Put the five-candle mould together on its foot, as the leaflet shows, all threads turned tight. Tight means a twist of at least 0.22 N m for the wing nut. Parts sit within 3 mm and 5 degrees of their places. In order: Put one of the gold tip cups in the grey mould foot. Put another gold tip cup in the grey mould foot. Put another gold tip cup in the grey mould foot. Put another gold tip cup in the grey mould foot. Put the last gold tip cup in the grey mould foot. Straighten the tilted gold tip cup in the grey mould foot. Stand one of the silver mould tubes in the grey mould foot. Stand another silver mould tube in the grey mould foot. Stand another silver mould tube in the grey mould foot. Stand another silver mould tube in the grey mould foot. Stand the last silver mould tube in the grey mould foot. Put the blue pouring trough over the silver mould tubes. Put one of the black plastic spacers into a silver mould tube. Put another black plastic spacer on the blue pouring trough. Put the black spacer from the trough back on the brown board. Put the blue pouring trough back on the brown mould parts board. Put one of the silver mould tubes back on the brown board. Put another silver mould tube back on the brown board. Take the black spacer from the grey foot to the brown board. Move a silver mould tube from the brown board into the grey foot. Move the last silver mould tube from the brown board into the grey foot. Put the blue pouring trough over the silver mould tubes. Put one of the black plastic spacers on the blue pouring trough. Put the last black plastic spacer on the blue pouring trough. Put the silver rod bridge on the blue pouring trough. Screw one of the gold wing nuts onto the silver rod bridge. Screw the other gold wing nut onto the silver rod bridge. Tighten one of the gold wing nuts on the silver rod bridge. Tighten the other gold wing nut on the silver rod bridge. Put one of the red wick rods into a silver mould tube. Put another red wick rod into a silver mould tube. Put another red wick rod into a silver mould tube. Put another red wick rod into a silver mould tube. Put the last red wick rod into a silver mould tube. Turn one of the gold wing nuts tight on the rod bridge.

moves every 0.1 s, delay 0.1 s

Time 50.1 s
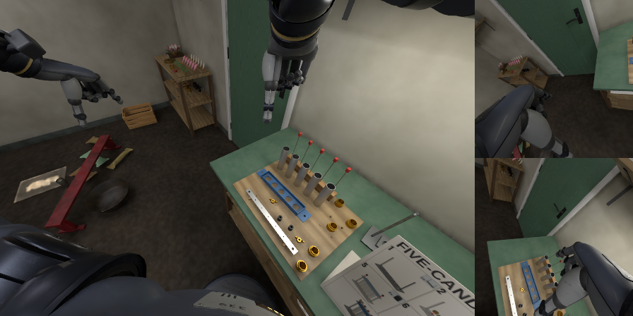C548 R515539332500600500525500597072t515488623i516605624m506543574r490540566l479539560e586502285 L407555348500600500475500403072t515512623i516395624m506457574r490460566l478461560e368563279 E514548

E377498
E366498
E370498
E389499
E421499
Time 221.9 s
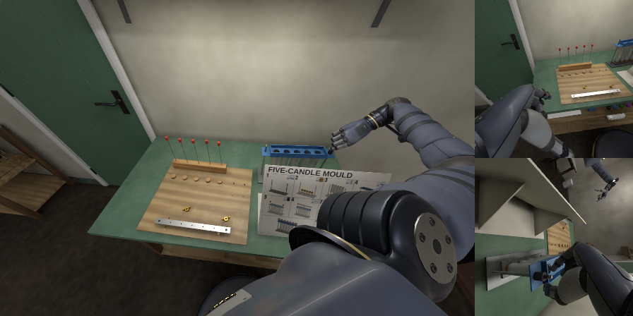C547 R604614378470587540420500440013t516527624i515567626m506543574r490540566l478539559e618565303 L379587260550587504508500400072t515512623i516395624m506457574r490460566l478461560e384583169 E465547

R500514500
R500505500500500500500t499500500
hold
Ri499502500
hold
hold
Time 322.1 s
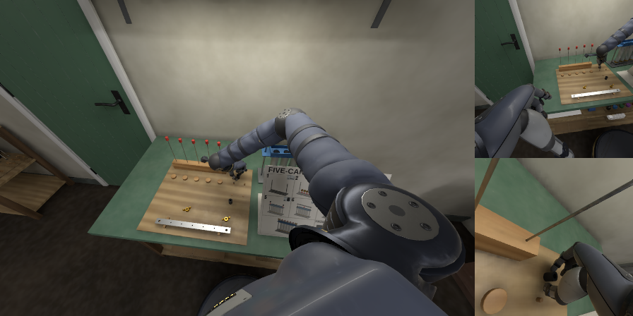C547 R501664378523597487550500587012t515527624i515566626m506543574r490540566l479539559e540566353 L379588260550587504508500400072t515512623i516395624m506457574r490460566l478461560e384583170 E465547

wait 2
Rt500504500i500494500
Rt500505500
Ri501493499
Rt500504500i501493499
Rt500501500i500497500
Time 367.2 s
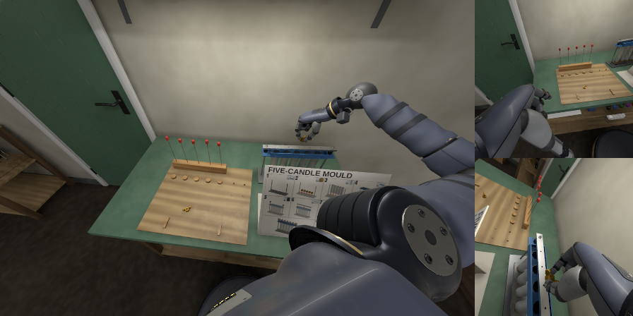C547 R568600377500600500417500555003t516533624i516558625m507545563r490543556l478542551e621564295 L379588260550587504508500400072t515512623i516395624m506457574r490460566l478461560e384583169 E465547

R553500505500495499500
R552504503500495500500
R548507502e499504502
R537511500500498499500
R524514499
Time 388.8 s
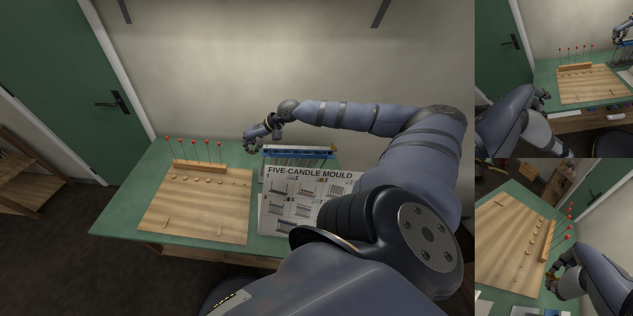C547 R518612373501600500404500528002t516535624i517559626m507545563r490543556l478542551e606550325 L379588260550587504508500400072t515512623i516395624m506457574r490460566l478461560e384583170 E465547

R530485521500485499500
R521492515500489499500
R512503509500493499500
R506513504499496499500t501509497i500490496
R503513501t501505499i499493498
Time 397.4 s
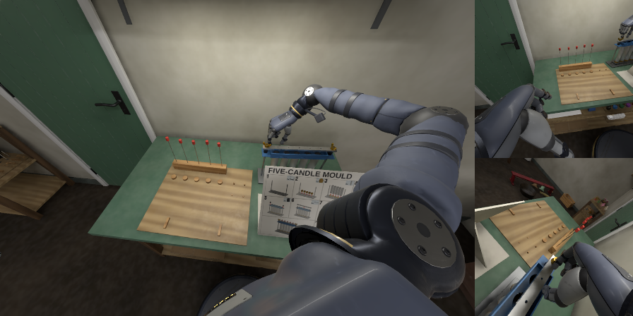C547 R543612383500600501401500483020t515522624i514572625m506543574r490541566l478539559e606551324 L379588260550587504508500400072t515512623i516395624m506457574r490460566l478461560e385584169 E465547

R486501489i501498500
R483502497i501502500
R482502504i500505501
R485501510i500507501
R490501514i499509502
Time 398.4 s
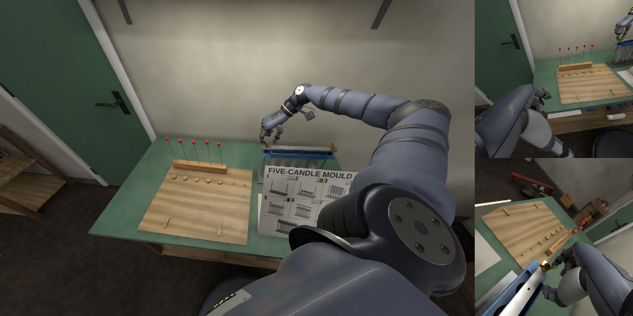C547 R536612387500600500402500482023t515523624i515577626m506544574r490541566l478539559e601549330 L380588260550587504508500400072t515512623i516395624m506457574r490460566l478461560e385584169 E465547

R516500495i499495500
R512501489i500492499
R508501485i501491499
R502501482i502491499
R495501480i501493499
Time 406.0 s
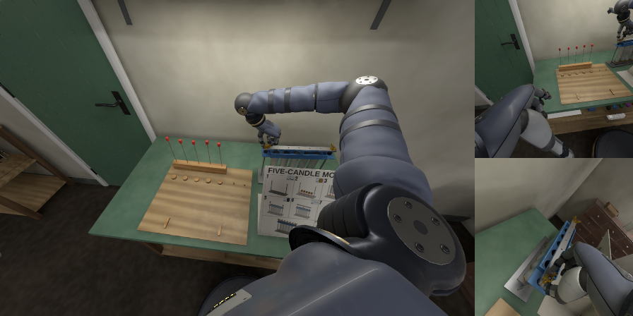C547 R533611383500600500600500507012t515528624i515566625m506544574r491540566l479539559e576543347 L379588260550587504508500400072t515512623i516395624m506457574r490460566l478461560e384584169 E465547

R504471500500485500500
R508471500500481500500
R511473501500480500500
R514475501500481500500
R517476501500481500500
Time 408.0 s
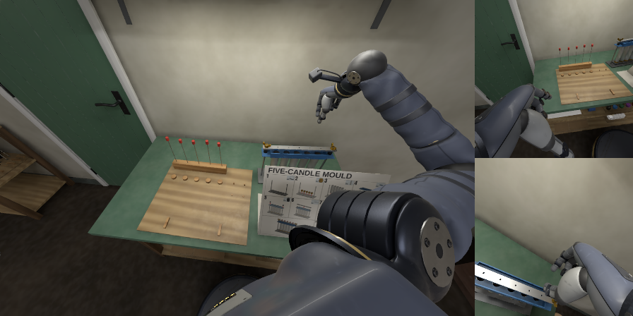C547 R577579382500600500514500599013t515527624i515567625m506544574r491540566l479539559e618568301 L379588260550587504508500400072t515512623i516395624m506457574r490460566l478461560e384583169 E465547

R528511497500481500500e502516481
R527513498500480500500e501514483
R526515498500480499500e500512486
R524518497500481499500
R522520498500481500500
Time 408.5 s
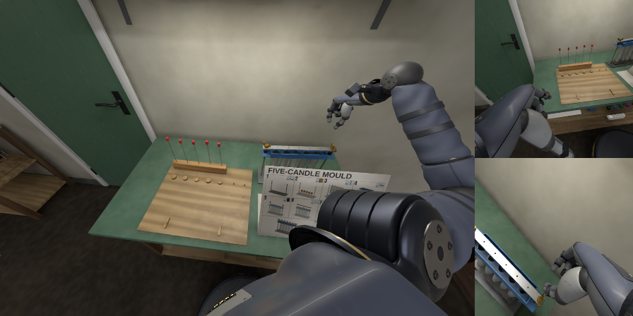C547 R592585380500600500478500597013t515527624i515567625m506544574r491540566l479539559e619576291 L379588260550587504508500400072t515512623i516395624m506457574r490460566l478461560e384583169 E465547

R519522498500481500500
R517524498501480500500
R514526499501480500500e498507499
R511528499500481500500e497506502
R508528499500481499500e497505504
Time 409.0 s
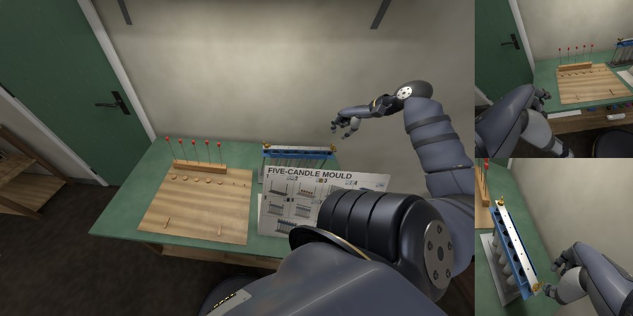C547 R601597379499600501445499583013t515527624i515567625m506544574r491540566l479539559e619580288 L379588260550587504508500400072t515512623i516395624m506457574r490460566l478461560e384583169 E465547

R505528500500482499500
R503528500500488500500
R501525500500494500500
R500515499
R500505500
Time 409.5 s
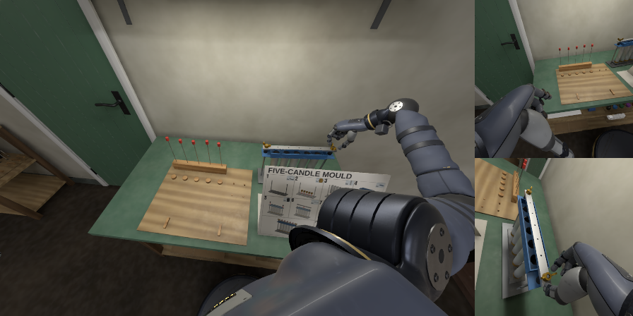C547 R604612379500600500425500566013t515527624i515567625m506544574r491540566l479539559e617582289 L379588260550587504508500400072t515512623i516395624m506457574r490460566l478461560e384583169 E465547

hold
hold
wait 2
R500499500
hold
R499499500
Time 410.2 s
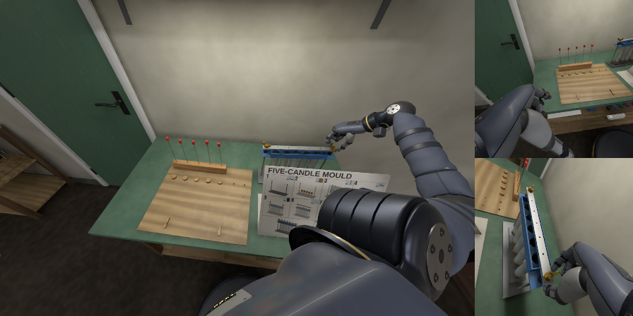C547 R604613379500600500425500566013t515527624i515567625m506544574r491540566l479539559e617582289 L379588260550587504508500400072t515512623i516395624m506457574r490460566l478461560e384583169 E465547

hold
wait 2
Rt500501500i500501500
R499500499500503500500t501508498i501495499m500500499r500501499l500500499
R499500499500520500500t500503500i500499501m500499500r499500500l500500501e500508486
R500500499500538500500i500498501l500500501
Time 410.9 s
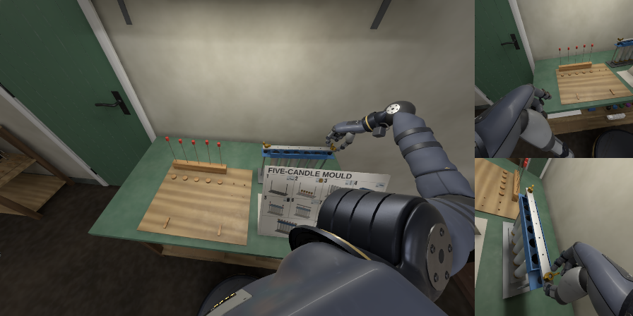C547 R604613379500600500426500567011t515529624i515566625m506544574r491540566l479539559e617582289 L379588260550587504508500400072t515512623i516395624m506457574r490460566l478461560e384583169 E465547

R500499499500546500500t500504499i500497499m499500500l500501500e500510475
R500499499501547500500t501514496i502486496m500500497r500500497l500500497
R500499501501547500500t502508498i501491497l501500497e498506490
R500499501500548500500t503507499i500492498m500500497l501500497e497505501
R501499500500549501500t504507499i500492498m500500497r500500497l501501497
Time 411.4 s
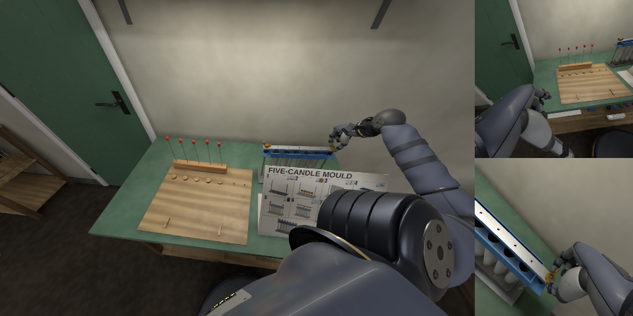C547 R604613379500600500495500600005t512533623i517564625m506543572r490540564l479539558e617586279 L380588260550587504508500400072t515512623i516395624m506457574r490460566l478461560e385583169 E465547

R501499500501548500500t505507499i500493498m500500497e498500518
R501499500501542500500t505506499m500500497r500500497l500500498
R501499500500535500500t505504499i499495499m500500497r500501497l500500498
R501499500500521500500t506502499i499497499m500500497r500501498e498496516
Rt506501500i499498500m500501499r500502499
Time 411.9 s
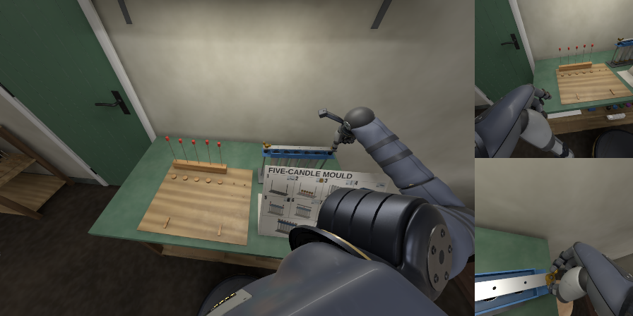C547 R603613379500600501567500574006t509532624i517563625m506543568r490540560l479540554e616586287 L380588260550587504508500400072t515512623i516395624m506457574r490460566l478461560e385583169 E465547

Rm500500501r500501501l500500501
Rm500500503r500500502l500500502
R501499499499503500500r500500502
R501499499499515500500t507501500i499499499m500500502r500500502l501500502
R501499498500527500500m500500502r500500502e502482521
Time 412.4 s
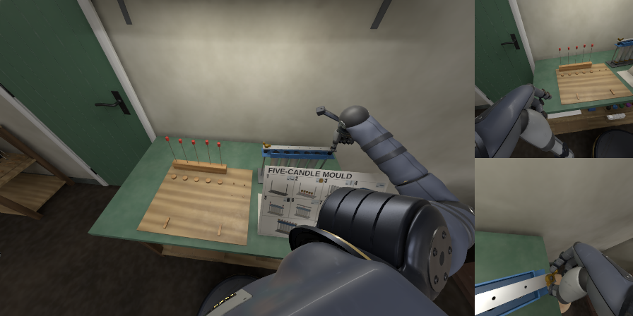C547 R603613379500600500572500569007t508531623i517563626m506544568r490541560l478540555e616586289 L379588260550587504508500400072t515512623i516395624m506457574r490460566l478461560e385583169 E465547

R501499499500532500500m500500502l501500502e505468526
R500499499499533500500t507502500i499498499m500500502r500500502e504460530
R500499498499534500500t507507500i499495499m500500499r499500500l500500499e500460531
R500499498500532500500t508508499i500493498m500500497r500500497l500500498e497464528
R500499498500521500500t508509499i499492498
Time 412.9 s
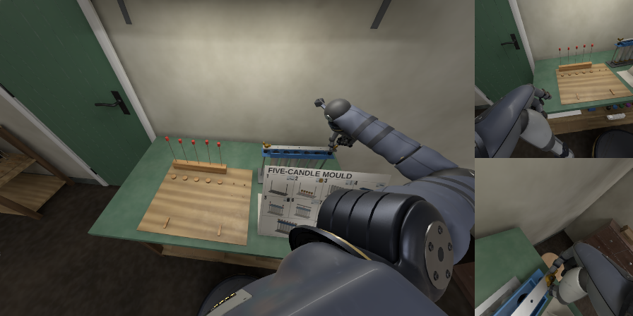C547 R604613379500600500598500522007t508531623i517563625m506543571r490541563l479540557e617570302 L379588260550587504508500400072t515512623i516395624m506457574r490460566l478461560e384583169 E465547

Rt508507499i499494498m500500497l500501498
R500499498499503500500t509504500i499496499m500500497r500501497l500501498
Rt509503500i499498499m500501498r500501498
Rt509502500m500501500r500501500
R500499498500504500500t509501501i498500500m500500503r500500502l501499502
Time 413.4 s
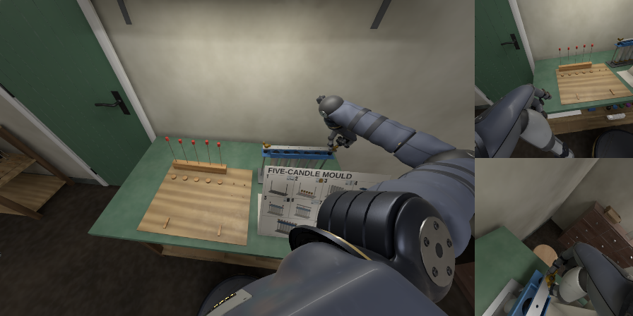C547 R604613379501600500600499503007t506531623i517562625m506544566r490542558l478541553e616565307 L379588260550587504508500400072t515512623i516395624m506457574r490460566l478461560e384583169 E465547

R500499498500521501500r500499503e494479518
R500499498500539501500t509504500i498497499
R499500499499543500500t509504500i498498499e484473532
R499499499499536500500t508503500
R499499499499522500500t509501501i498499500m500500501l500500501
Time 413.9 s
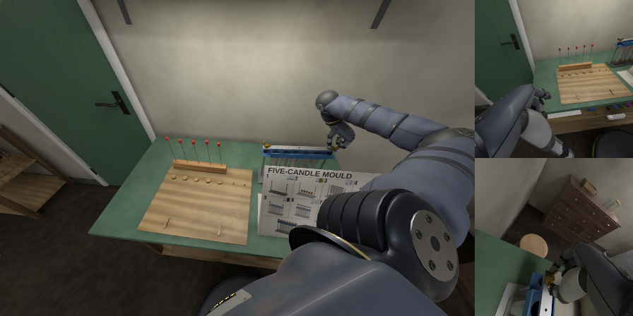C547 R604613379501600500592500461007t506531623i517563625m506544569r490541561l479540555e612556316 L379588260550587504508500400072t515512623i516395624m506457574r490460566l478461560e384583169 E465547

R499499499500509501500m500500502r500500501
Ri499499500
Rl500500501
Rm500500501r500500501
Rt508498501i499502500m500500501r500500502l500500501
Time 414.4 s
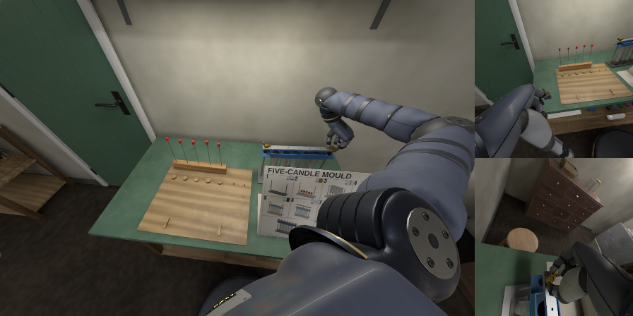C547 R604613379500600500583500445009t507530624i517564625m506544570r490541562l479540556e610553319 L379588260550587504508500400072t515512623i516395624m506457574r490460566l478461560e384584169 E465547

Rt508493501i499507500m500500502l500500502
Rt507489501i498511500m500500502r500500502
Rt508488500i498511500m500500502r500500502
Rt508490500i499507500m500500502l500500501
Rt504496500i500502500r500499501
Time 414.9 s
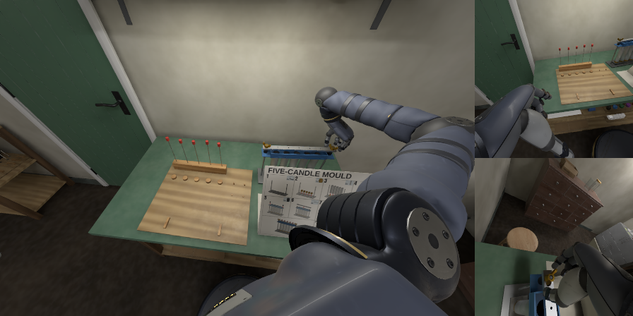C547 R604613379500600500583500444025t514519625i515575626m507544573r490541565l478540559e610553320 L379588260550587504508500400072t515512623i516395624m506457574r490460566l478461560e385584170 E465547

Rt501500500l500499501
Rt499502500
hold
Rt499501500
hold
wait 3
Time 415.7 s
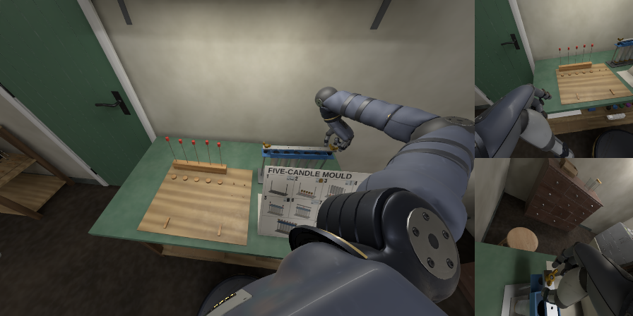C547 R604613379500600500583500444026t515518624i515576626m507544574r490540566l478539560e610553320 L379588260550587504508500400072t515512623i516395624m506457574r490460566l478461560e384584169 E465547

hold
R500498499t500505500i500494500
R500496499
R500494500i500494500
R500494500i500497499
R501494499t500511497i501488497m500500498r500501498l501501498e501498500
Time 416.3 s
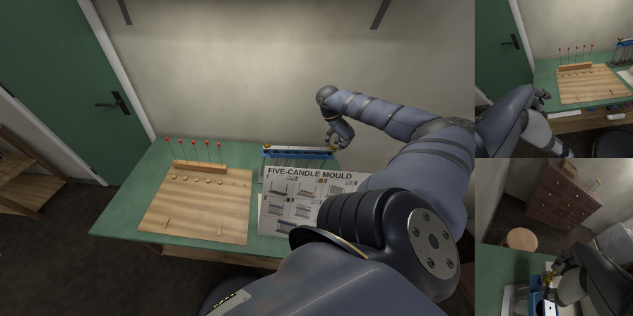C547 R604612379500600500583500444021t516521625i515571626m507544574r490540566l478539560e610553319 L379588260550587504508500400072t515512623i516395624m506457574r490460566l478461560e384584169 E465547

R500494499t501514497i502486497m500500497r500500497e501498500
R500495500i501489497m500500497l501501497e500492501 Le499500500
R500494499t501515497i502488497m500500497r500500497e500494500
R500494498t500508498i501492498m500500497r500500497l500500498e501495500
R499493500i501494498m500500497l500500498e500498500
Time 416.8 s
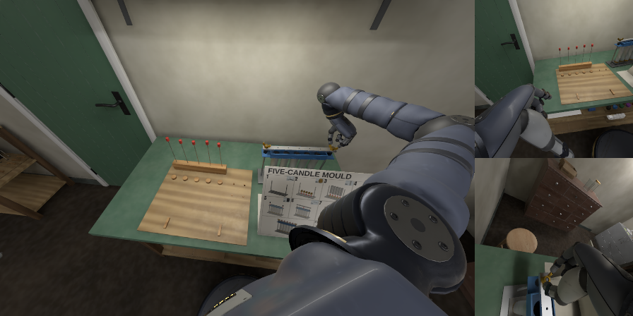C547 R604609379500600500583500444009t516529623i516562624m507544570r491540562l479540557e610552319 L379589260550587504508500400072t515512623i516395624m506457574r490460566l478461560e385584169 E465547

R500493501t500507499i500495499m500500497r500500497l500500498e499489501 Le499500500
R500494500t499492503i498509503m500500502r500500502l500500502e499487501 Le499500500
R500494499e498488501
Rm500500504e498489501
Rr499500502l500500502
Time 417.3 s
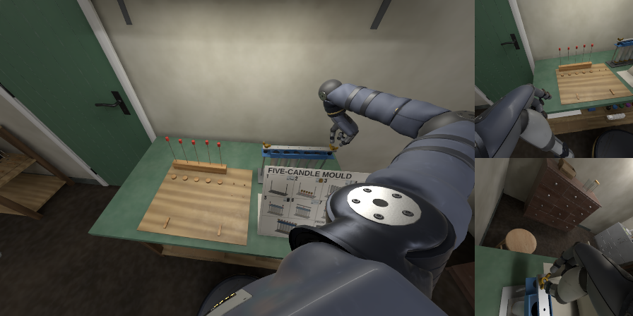C547 R604607378500600500583500444010t515529624i516565625m507544570r491540563l479540557e610550319 L379588260550587504508500400072t515512623i516395624m506457574r490460566l478461560e384583169 E465547

R498496501t500499500m499500502r499500502
Rm499500502
Rm500500502r500500502l500499501
Rm500500502
R500500500500491500500
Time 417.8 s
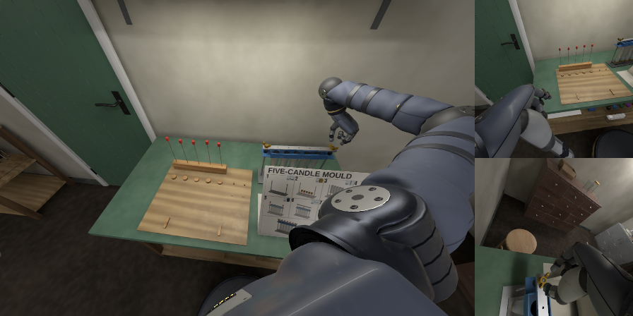C547 R604605379500600500583500444013t515527624i515566625m506543573r490540565l478539559e610547319 L379588260550587504508500400072t515512623i516395624m506457574r490460566l478461560e384583169 E465547

R500500500500470500500
R500499500500452500500
R500498499500445500500
R499499498500444500500
R499500499500444500500
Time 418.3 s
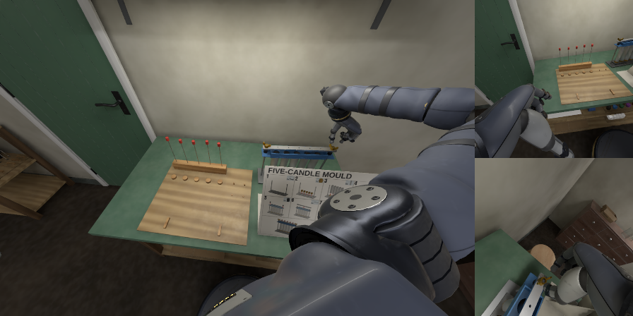C547 R604605379500600500599500511013t515527624i515566625m506543574r490540566l478539559e614535310 L379588260550587504508500400072t515512623i516395624m506457574r490460566l478461560e384583169 E465547

R500500500500444501500
R500499500501443501500
R500499499501448501500
R500499499501459501500
R501499500501468501500
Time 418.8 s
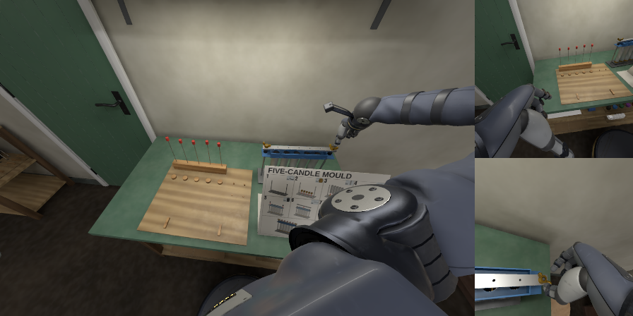C547 R603605379500600499546501589013t515527624i515566625m506543574r490540566l478539559e616518291 L379588260550587504508500400072t515512623i516395624m506457574r490460566l478461560e384583169 E465547

R500500501500471501500e491481499
R499498501500475500500e487478506
R495492502501482500500
R489486503501486500500
R483482502501485500500
